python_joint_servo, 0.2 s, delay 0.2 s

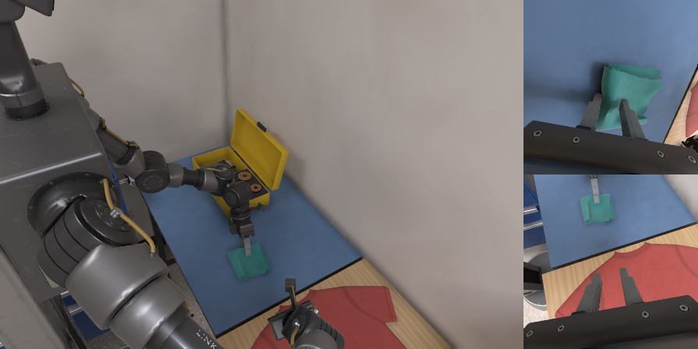R joints 40 61 -77 104 -32 -4 30, 435 -277 156, 24 57 -79, 97 -17 17, 30. L joints 28 -3 -12 44 -57 -59 55, 500 51 21, -6 -37 -93, -16 -91 37, 30. Torso joints 930. Base. Camera 88 -672 1072, 41 64 -65, 85 -52 3
right.servo_j([0.697, 1.061, -1.347, 1.810, -0.555, -0.078, 0.526])
right.gripper.move(0.030)
left.servo_j([0.497, -0.046, -0.210, 0.777, -0.991, -1.035, 0.962])
left.gripper.move(0.030)
torso.move(0.930)
base.move(0.000, 0.000, 0.000)

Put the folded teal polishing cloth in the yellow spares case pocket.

right.servo_j([0.698, 1.059, -1.347, 1.808, -0.556, -0.077, 0.526])
left.servo_j([0.510, -0.038, -0.166, 0.728, -1.023, -0.984, 0.933])
left.gripper.move(0.027)
